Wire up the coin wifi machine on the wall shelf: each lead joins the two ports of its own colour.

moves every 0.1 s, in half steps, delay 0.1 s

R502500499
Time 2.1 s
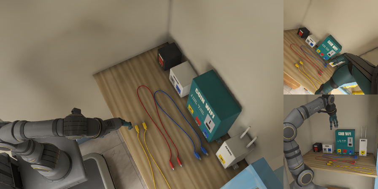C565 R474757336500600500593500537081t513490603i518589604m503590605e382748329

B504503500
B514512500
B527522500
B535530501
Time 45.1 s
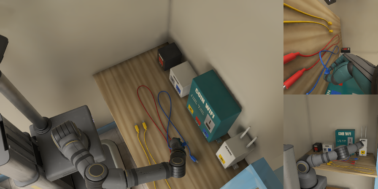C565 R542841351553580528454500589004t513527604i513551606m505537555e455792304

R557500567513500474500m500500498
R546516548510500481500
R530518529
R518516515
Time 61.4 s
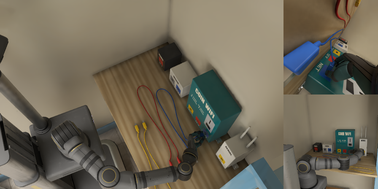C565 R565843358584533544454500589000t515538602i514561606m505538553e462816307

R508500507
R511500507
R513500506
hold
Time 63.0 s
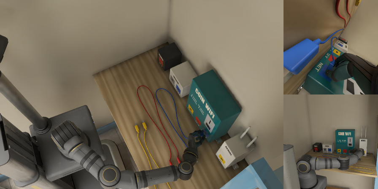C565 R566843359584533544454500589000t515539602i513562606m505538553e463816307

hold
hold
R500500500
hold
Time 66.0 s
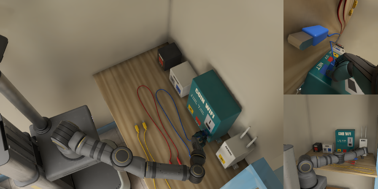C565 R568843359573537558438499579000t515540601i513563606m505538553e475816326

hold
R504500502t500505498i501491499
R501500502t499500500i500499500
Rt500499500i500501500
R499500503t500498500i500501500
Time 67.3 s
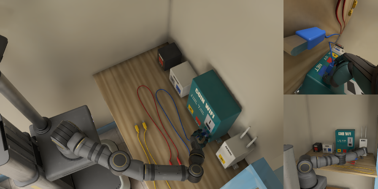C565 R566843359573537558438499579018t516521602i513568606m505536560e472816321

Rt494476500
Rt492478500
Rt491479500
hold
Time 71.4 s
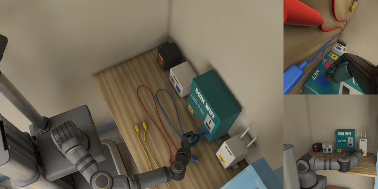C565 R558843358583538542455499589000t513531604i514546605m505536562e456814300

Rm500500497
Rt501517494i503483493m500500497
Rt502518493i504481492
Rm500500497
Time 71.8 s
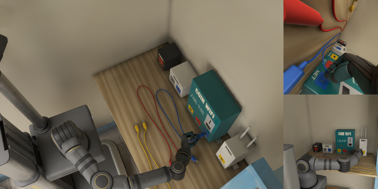C565 R558843358583538542455500589000t513532604i514546606m505536558e456814300

Rt501517493i503482492
Rt502519492i504480491m500500497
R503500501500498500500t503526487i506474485
R505500501500496500500t503528486i506472484m500501498
R508500502500492500500
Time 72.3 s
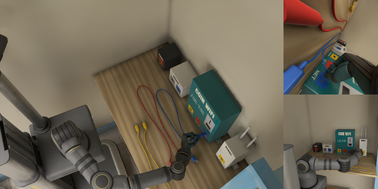C565 R558843358582538543454500589000t513532604i514546606m505536554e456814301

R511500503500490500500m500501499
R514500504500490500500
R516500504
R518500508500496500500
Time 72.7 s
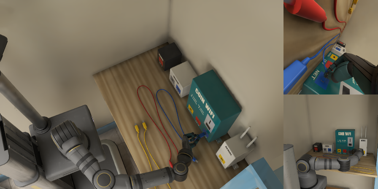C565 R559843358580538546450499587000t513532604i514546606m505538553e458815303

R521500509
R522502510
R522502510
R522502510
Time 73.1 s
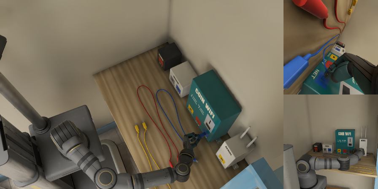C565 R560843358579538548449499586000t514533604i514546606m505538553e461815305

hold
R518502508i506471483
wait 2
R517502509
R506500503500500500500t502523488i505474486
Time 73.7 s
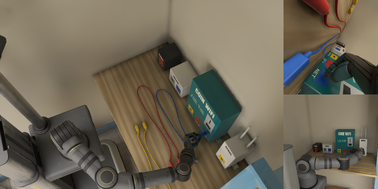C565 R560843358579538548448499586000t514533604i514546606m505538553e461815305

R497500499t500509496i502489495m500500502
R495500499t499493500i500506499m500500505
R494500497t499488501i499511500m500499508
Rt498487501i498512500
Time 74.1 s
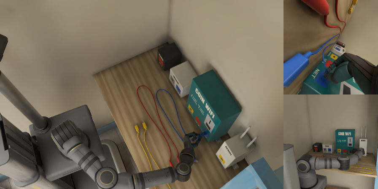C565 R560843358579538548448499586000t514530604i514549605m505537557e460814304

R495496496t499491500i498508500
R485484490t500497500i500502500m500500502
R473468481498502501500
R464456477492512507500i500499500
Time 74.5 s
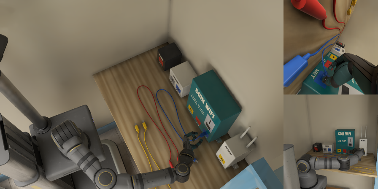C565 R558842357579538548448499586015t513520604i513558605m506537562e459814303

R464454477485524513500
R466458480477538520500
R469466483473548525500
R472472484475554528500
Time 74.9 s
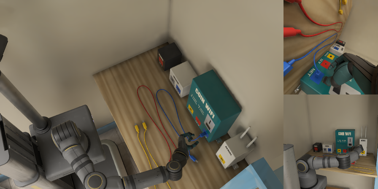C565 R553835353582547533461504592014t513520605i513558605m506537562e452805297

R477478483477558529500
R482486480482560529500
R487492477485562527500
R492500474492564523500
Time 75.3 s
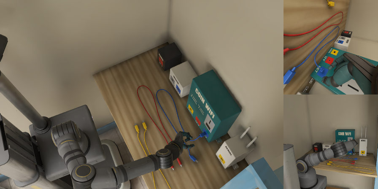C565 R549832349578562501490512599014t513520605i513558605m506537562e444783300

R497506474499566519500
R500514477504568511500
R503518477508568507500
R504524479511568498500
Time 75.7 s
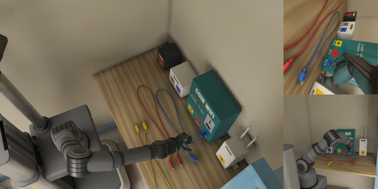C565 R548834343565570471529513595014t513520605i513558605m506537562e443764315

R505528481512568493500
R504530484512560489500
R505526488510552485500
R504522491506540487500
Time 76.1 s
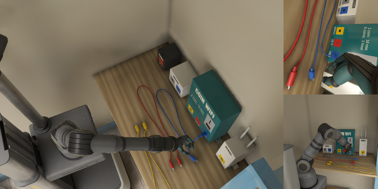C565 R549839340556570456557506582014t513520605i513558605m506537562e445759326

R501520495506530490500
R501516497503518494500
R499514498501510497500
hold
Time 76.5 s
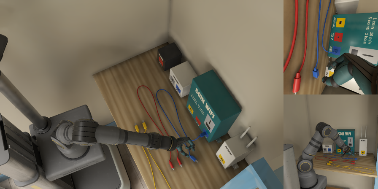C565 R549842339553568450570500572014t513520605i513558605m506537562e448757335

R500506500
hold
hold
hold
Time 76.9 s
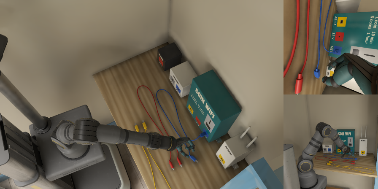C565 R549843339552568449570500571014t513520605i513558605m506537562e448757336

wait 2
R505510497500502500500
R509520492
R514532488
R515538487500502500500
R512538489
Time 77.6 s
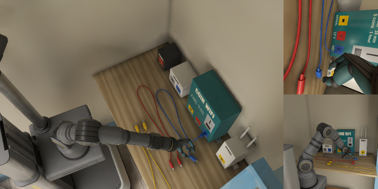C565 R550846338552568448571500571014t513520605i513558605m506537562e452760335

R509534492
R506524494
R503516498
hold
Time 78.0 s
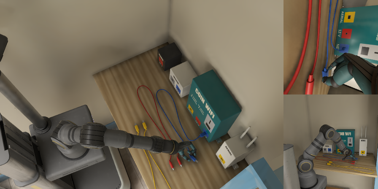C565 R551851337551568448571500570014t513520605i513558605m506537562e455762333

hold
hold
hold
Rt500505500i500495500
hold
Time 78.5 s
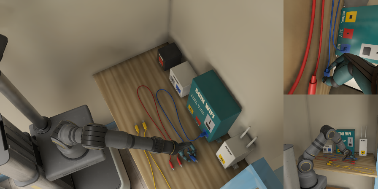C565 R551852337551568448571500570013t513521605i513557605m506537562e455763333

Rt500505500i500495500
Rt500505500i501495500
Rt500504500i501495500
Rt500505500i501495500
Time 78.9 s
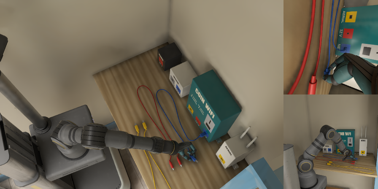C565 R551852337551568448571500570004t513527605i513551606m506537562e455763333

Rt500502499i500497499
Rt501507497i501493497m500500499
R500500500t501512495i502488495m500500497
Rt501514495i502487495
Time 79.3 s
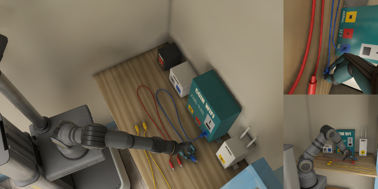C565 R551852337551568448571500570002t513528604i514549605m506537561e455763333

Rt501513496m500500497
Rt501512496m500500497
hold
Rm500500497
hold
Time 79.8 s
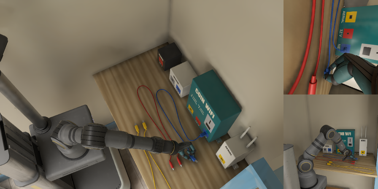C565 R551852337551568448571500570002t513529604i513549605m506537557e455763333

hold
R498474504498498501500m500500498
R496448509493496504500
R487416526482490508500
R480400541470484515500m500501498
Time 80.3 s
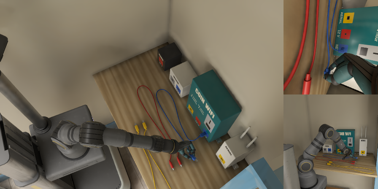C565 R551846338551567447570504572002t513529604i513549605m506537554e452759337

R475404553466482517500
R474416559468480516500
R476430558471480514500
R472436560470478515500
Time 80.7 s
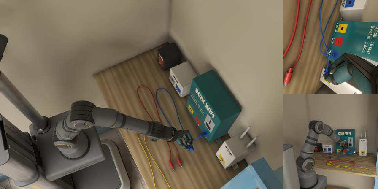C565 R547833345551562441562521576002t513529604i513549605m506538553e445753350

R466438573462474517500
R457438587454468520500
R451444600447462521500
R445454605446458522500
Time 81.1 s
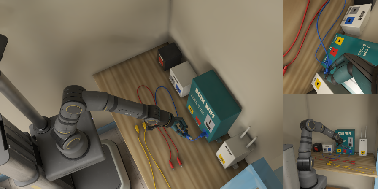C565 R542824357555555437546542578002t513529604i513549605m506538553e436751364

R444468608444454518500
R444482611444452516500
R443496613444450511500
R443508613443450509500e463508544
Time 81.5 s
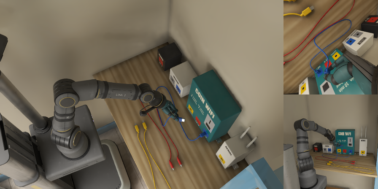C565 R533818374566542438522569569002t513529604i513549605m506538553e428750370

R443520613443450505500
R442530612443452501500
R443542613441452497500
R447552613441454494500
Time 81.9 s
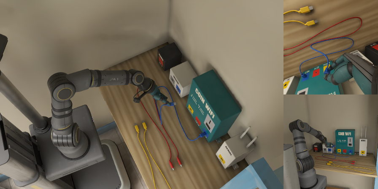C565 R523822395583523449502590544002t513529604i513549605m506538553e421753380

R456566617440456493500
R469578615443460493500
R490584603449468495500
R508582586459474496500
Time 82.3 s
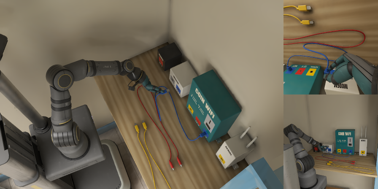C565 R518830412593507463499599517002t513529604i513549605m506538553e417760392

R523570561471482498500
R527554540
R525536523493494500500
R516520512
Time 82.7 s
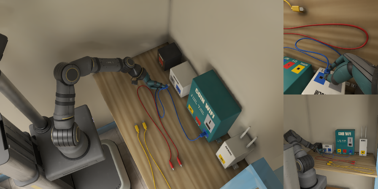C565 R521842422596500471500600501002t513529604i513549605m506538553e420774405

R510510506
hold
hold
hold
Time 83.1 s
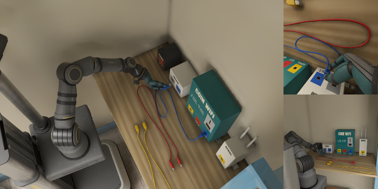C565 R522843423596500472500600500002t513529604i513549605m506538553e421775405

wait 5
R502498496
hold
hold
hold
R502500496
R509500488
R517500477503500501500e503502501
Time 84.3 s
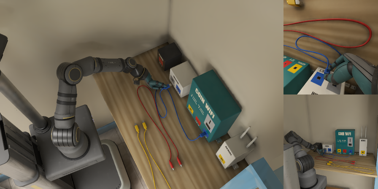C565 R523843423596500472500600500002t513529604i513549605m506538553e422775405

R523500468e506500499
R527500466504502500500
R527500471
R526500476
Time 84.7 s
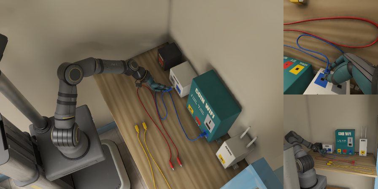C565 R526843419596500472500600502002t513529604i513549605m506538553e423775405

R523500484503500501500
R521500493
R519500501
R515500503
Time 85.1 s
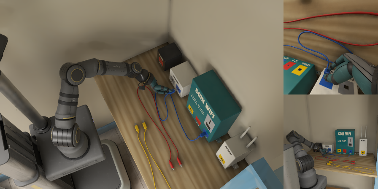C565 R530843416596501471500600503002t513529604i513549605m506538553e425775405

R510504501
R508506498
R509504499
R508500502
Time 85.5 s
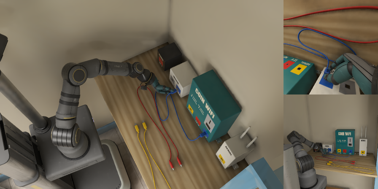C565 R531844417596501471500600503002t513529604i513549605m506538553e426776405

hold
hold
R504498500
hold
